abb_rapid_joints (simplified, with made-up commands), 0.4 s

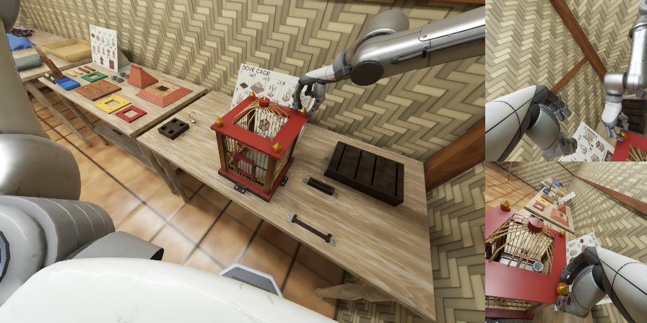R joints 121 51 -114 111 100 -26 29, 644 -21 285, 0 -1 -100, 61 80 0, 30, tips 15 28 134, 26 74 135, 7 74 135, -11 43 70. L joints 108 74 -63 101 113 -58 11, 634 151 581, 22 -26 -94, -60 72 -34, 42, tips 14 -22 134, 25 -80 135, 7 -80 135, -11 -80 131. Torso joints 670. Base. Camera 128 26 584, 61 20 -77, 31 -95 0
T_ROB_R: MoveAbsJ [121.2,50.9,-113.9,110.7,99.7,-25.9,28.5], v10, fine, tool0;
T_ROB_R: g_MoveTo 29.7;
T_ROB_R: Set_thumb [14.9,27.8,133.7];
T_ROB_R: Set_index [26.0,73.7,135.4];
T_ROB_R: Set_middle [6.9,73.9,135.5];
T_ROB_R: Set_ring [-10.5,43.4,69.8];
T_ROB_L: MoveAbsJ [108.4,74.1,-63.1,101.0,112.8,-57.6,10.8], v10, fine, tool0;
T_ROB_L: g_MoveTo 41.9;
T_ROB_L: Set_thumb [13.9,-21.8,133.8];
T_ROB_L: Set_index [25.3,-80.2,135.3];
T_ROB_L: Set_middle [6.5,-79.7,135.4];
T_ROB_L: Set_ring [-11.0,-80.2,131.3];
Set_torso [669.6];
Set_base [0.0,0.0,0.0];

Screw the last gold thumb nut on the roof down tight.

T_ROB_R: MoveAbsJ [102.0,49.1,-84.2,92.0,129.2,-54.9,-35.9], v300, fine, tool0;
T_ROB_R: g_MoveTo 29.9;
T_ROB_R: Set_thumb [14.6,28.4,133.7];
T_ROB_R: Set_index [26.0,74.0,135.4];
T_ROB_R: Set_middle [6.9,73.8,135.5];
T_ROB_R: Set_ring [-10.5,43.5,71.4];
T_ROB_L: MoveAbsJ [108.4,74.2,-63.0,101.1,112.9,-57.6,10.8], v10, fine, tool0;
T_ROB_L: Set_thumb [13.4,-21.8,133.8];
T_ROB_L: Set_ring [-11.1,-80.8,131.3];
